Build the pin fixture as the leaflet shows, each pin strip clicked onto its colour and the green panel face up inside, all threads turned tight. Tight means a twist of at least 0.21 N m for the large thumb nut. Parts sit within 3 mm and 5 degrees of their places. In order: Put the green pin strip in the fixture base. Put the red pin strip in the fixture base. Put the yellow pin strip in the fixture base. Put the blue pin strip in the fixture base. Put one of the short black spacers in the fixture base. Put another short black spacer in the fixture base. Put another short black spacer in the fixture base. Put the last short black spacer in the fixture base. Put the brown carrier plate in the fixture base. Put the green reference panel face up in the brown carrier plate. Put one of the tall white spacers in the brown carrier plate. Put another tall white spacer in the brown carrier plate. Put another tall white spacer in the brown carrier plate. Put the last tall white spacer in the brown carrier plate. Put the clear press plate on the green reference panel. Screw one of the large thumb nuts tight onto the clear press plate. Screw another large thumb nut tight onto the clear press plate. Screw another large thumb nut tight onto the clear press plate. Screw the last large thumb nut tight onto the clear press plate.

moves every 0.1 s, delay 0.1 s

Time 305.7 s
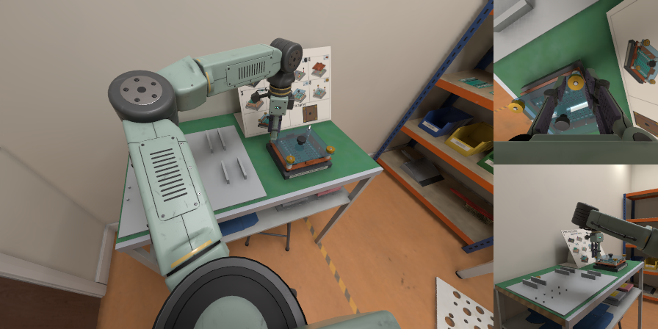C548 R526601382500600500513500599034e458542321

R500500500500504500500
R500500500500515500500
R500500500500529500500
R500500500500543500500
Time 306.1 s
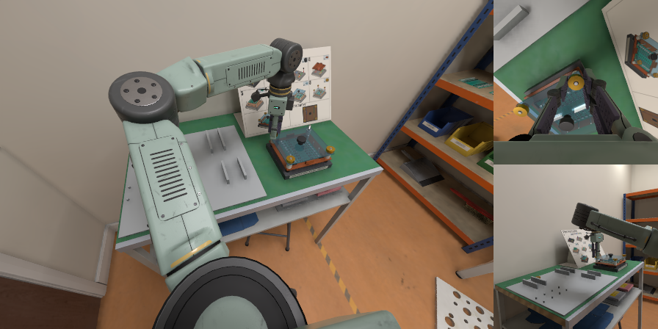C548 R526601381500600500534500594026e458543322

R500500500500554500500
R500500500500559500500
R500500500500560500500
R500500500500559500500e498515504
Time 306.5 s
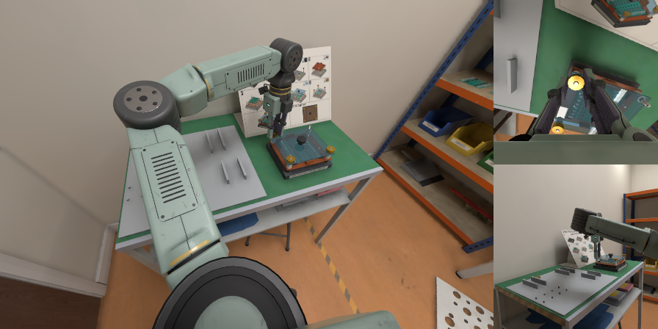C548 R526601382500600500590500543025e457548323

R500500500500561500500
R500499499500560500500
R500499499500560500500
R500499499500561500500
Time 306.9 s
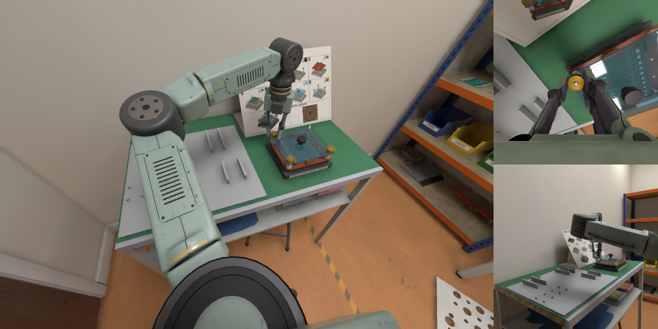C548 R526601382500600500592500460025e457553324

R500499499500560500500
R500499499500561500500
R500499499500561500500
R499499499500561500500
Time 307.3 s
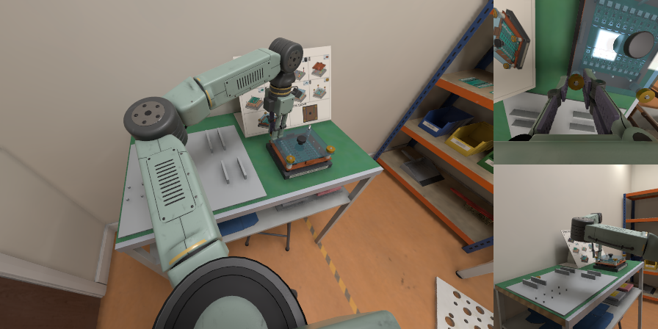C548 R526601382500600500530500405025e457556325

R499499499500560500500e500498500
R498499500500561501500
R498499500500563501500
R500500500500562500500
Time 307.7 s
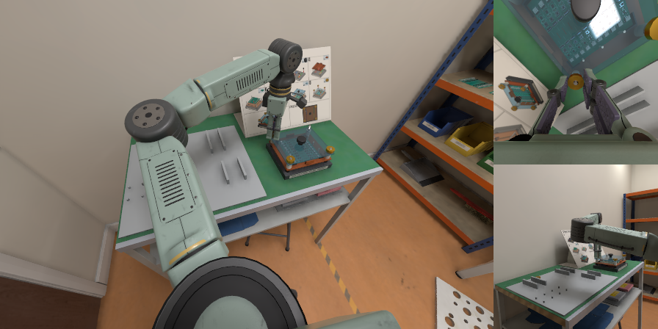C548 R526601382500600500449500414026e457557326

R499500499500562500500
R499500500500561501500e500492498
R499500501500560501500
R499500499500552500500
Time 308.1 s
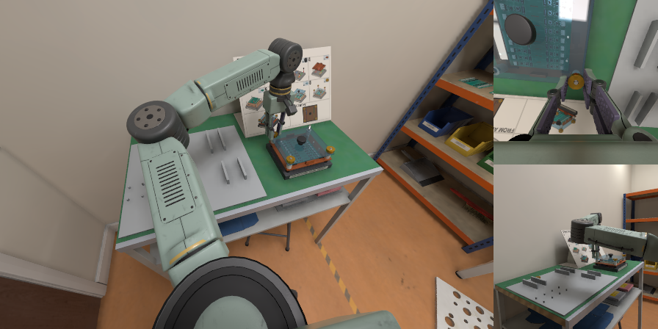C548 R526601382500600500402500481026e457557326

R499500500500539500500
R499500501500524500500
hold
hold
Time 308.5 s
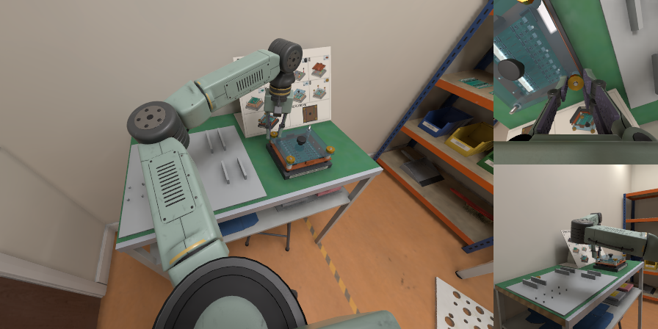C548 R526601381500600499401500517025e457558326

hold
R500500501501501500511
hold
hold
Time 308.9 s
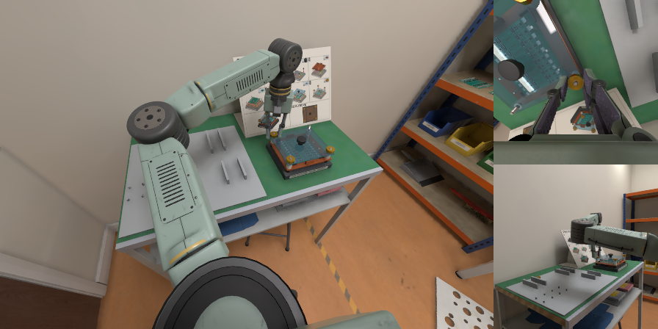C548 R526601381500600500402500518032e457558326

hold
R500496500
R500490500
R498479500500499500500
